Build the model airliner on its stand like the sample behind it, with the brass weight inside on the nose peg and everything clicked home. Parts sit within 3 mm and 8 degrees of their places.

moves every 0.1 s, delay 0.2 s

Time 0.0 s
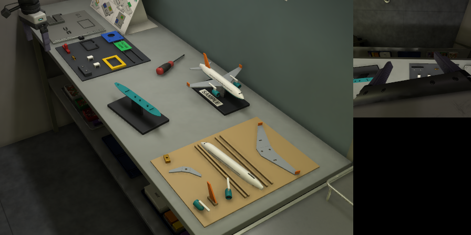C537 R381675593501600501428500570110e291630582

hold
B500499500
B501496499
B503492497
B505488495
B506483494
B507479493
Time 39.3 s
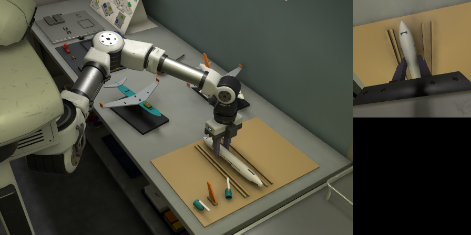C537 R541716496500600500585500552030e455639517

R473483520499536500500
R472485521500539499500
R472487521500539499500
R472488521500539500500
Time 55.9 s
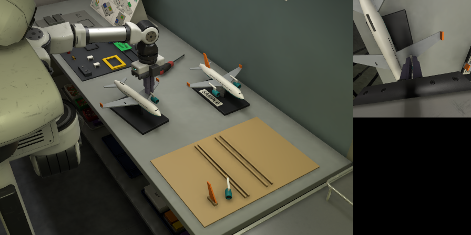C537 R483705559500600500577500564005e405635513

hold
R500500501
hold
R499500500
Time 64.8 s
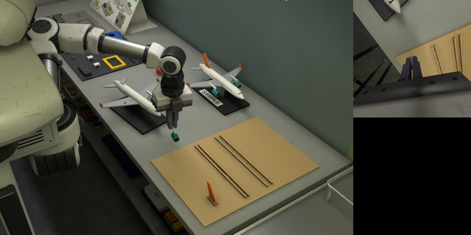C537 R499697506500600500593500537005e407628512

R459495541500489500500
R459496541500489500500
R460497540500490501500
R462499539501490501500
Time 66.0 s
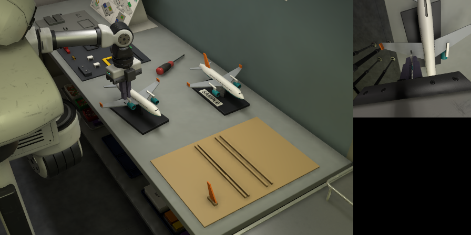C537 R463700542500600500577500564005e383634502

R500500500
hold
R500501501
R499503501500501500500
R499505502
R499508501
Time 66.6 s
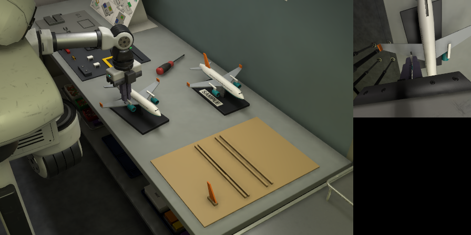C537 R463701543500600500577500564005e383634502

R500508500
R500507500
R500504500
R500503500
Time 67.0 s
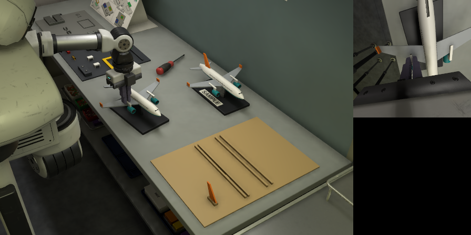C537 R463704543500600500577500564005e383636502

hold
R501501500
hold
R500501501
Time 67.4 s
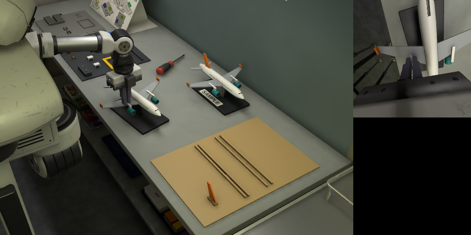C537 R463705543500600500577500564005e383636502

hold
R499500501
R499500500
hold
R500500498
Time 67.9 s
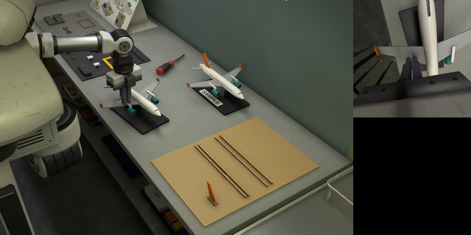C537 R463705543500600500577500564005e383636502

R501500499
hold
R502500501
hold
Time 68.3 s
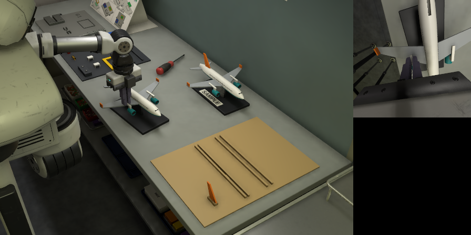C537 R463705543500600500577500564005e383636502

R500500501
hold
R499501501
hold
R500501500
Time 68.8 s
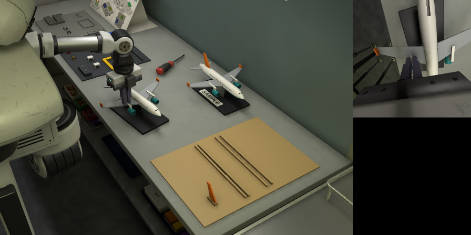C537 R463705543500600500577500564005e383636502

hold
hold
R500501500500500500515
hold
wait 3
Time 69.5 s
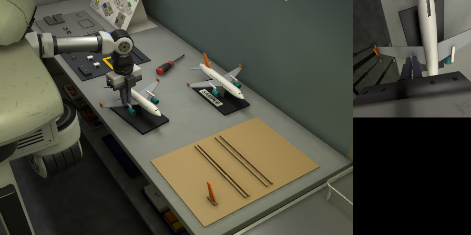C537 R463705543500600500577500564013e383636502

hold
R500496500
R500490500e500499499
R500484500
R500484500
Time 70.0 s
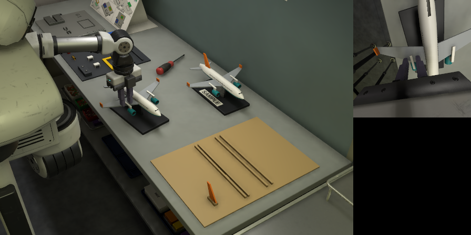C537 R463704543500600500577500564020e383636502

R500487500
hold
hold
hold
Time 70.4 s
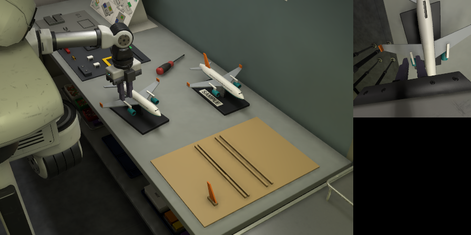C537 R463699543500600500577500564020e383634501

R503500504500500500540
R507500508500500500540
R509500510500500500540
R509501510500500500540
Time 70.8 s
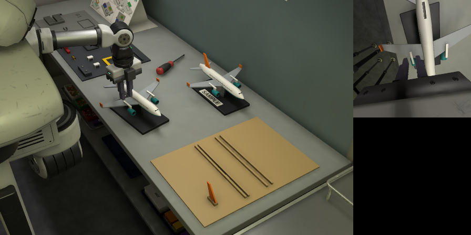C537 R464698544500600500577500564022e384634502

R508500510500500500540
R508500510500499500539
R509500510
R509501510
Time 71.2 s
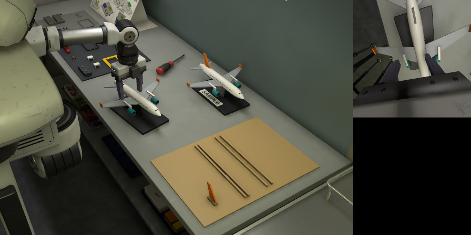C537 R468698548500600500577500564080e388635505

R508503509
R506505508
R504508505
R502511502
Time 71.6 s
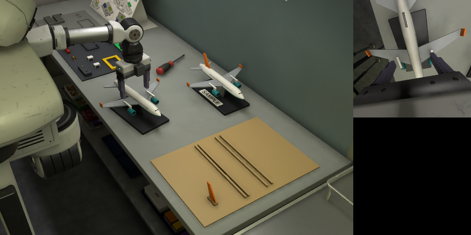C537 R471700552500600500576500564090e392636508

R501512500
R500511500
hold
hold
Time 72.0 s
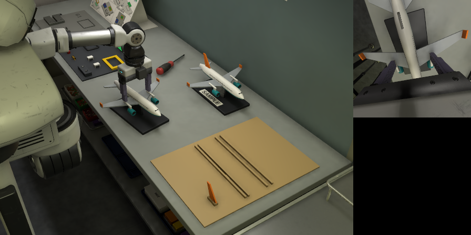C537 R472704552500600500576500565090e393638509

hold
R500505500
R500507500
R500510500
R500514499
R500517499
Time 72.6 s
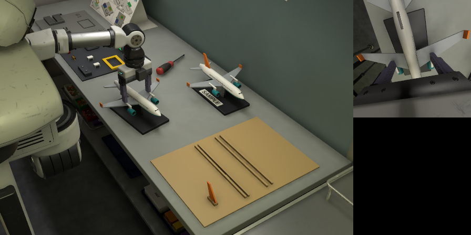C537 R472704552500600501576499564090e392638509

R500519499
R500521500
R500522500
R500523500498500501500
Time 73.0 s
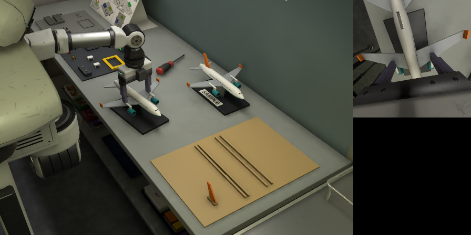C537 R472704552500600501576499565090e393638509

hold
R501502502500500500500
hold
hold
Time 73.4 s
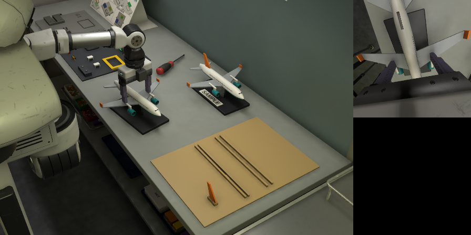C537 R471704552500600501576499565090e393638509

hold
hold
R502494498499502500460
R503487495499505500460
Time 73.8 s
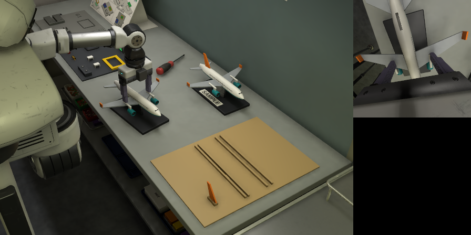C537 R472704553500600502576499565090e393638509

R509484486500513500460
R514487476500521500500
R519491467500529499500
R522493462500534499460
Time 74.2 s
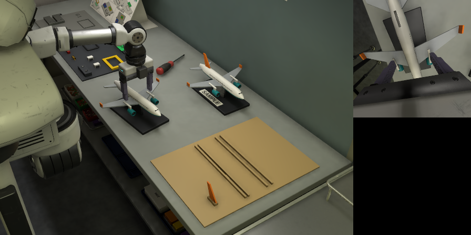C537 R474700549500600501584499555088e393635508

R524495459499537500460
R525496458499538500471
R525497458499538500500
R524498458500538499500
